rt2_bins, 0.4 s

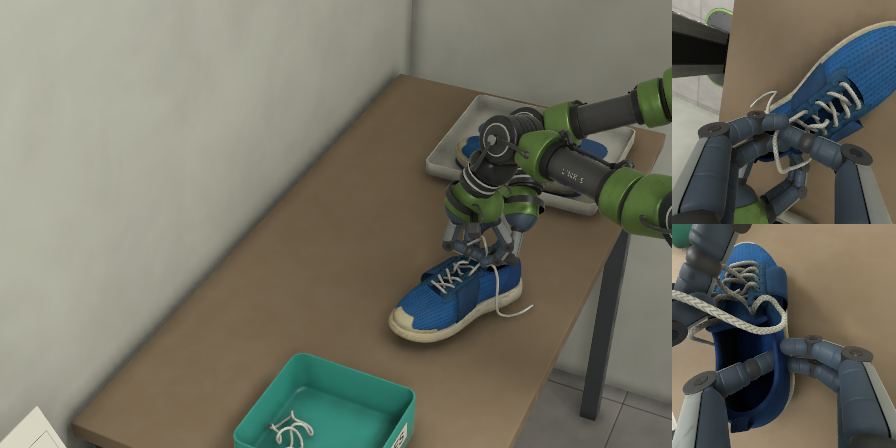R 486 15 55, 37 55 -75, 82 -57 -1, 1, tips 0 -11 128, 12 5 130, -12 9 132. L 456 71 105, -18 -5 -98, 95 26 -19, 0, tips 0 4 129, 12 -4 131, -12 1 129. Base. Camera 23 1438 1213, 37 -72 -59, -89 -45 -1

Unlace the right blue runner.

0 128 128 128 128 128 128 255 128 128 128 128 128 128 128 128 128 126 134 132 128 128 128 255 128 128 128 128 128 128 128 128 128 128 128 128
